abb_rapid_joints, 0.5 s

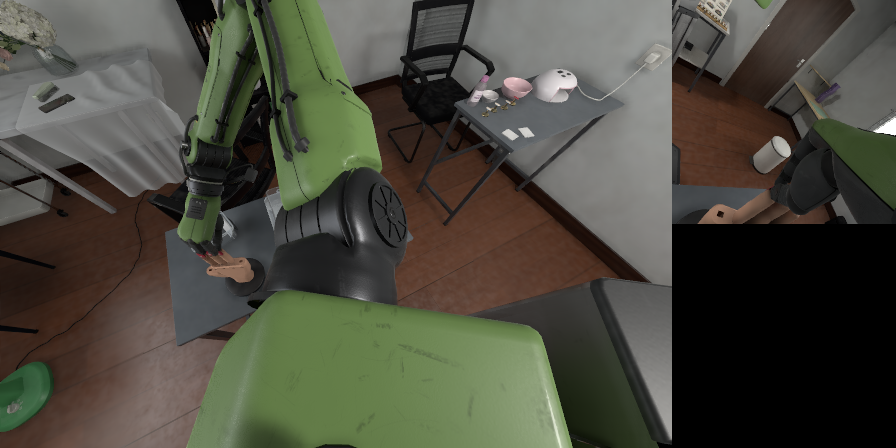R joints -43 118 119 30 47, 368 -228 985, 14 21 -97, -2 98 21, 0, tips 17 40 124, 17 51 126, 6 45 63, -11 43 56. Torso joints 730. Base. Head -82 60. Camera 59 -66 1467, 7 -49 -87, -99 -14 0
MoveAbsJ [-42.8,118.1,118.9,30.4,46.9], vmax, fine, tool0;
g_MoveTo 0.0;
Set_thumb [17.4,39.8,123.7];
Set_index [16.7,51.3,125.5];
Set_middle [6.2,44.6,63.0];
Set_ring [-10.8,43.1,55.6];
Set_torso [729.7];
Set_base [0.0,0.0,0.0];
Set_head [-81.8,60.5];

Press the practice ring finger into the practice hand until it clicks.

MoveAbsJ [-43.8,117.1,119.4,27.5,45.2], vmax, fine, tool0;
Set_thumb [23.7,61.4,113.8];
Set_index [20.6,30.7,116.0];
Set_base [0.1,0.0,0.0];
Set_head [-81.6,60.5];
